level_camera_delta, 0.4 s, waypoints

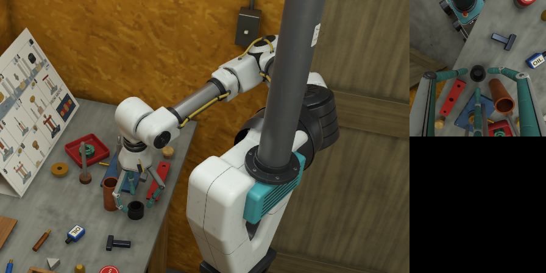R -92 1208 1099, 0 100 0, -98 0 21, 57, tips 0 -35 199, 30 18 199, -31 18 200. Base. Camera 2078, 5 66 75, 100 -8 0

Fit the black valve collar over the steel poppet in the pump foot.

R499528501500499501501t500499500i500500500m500500500 B500500500
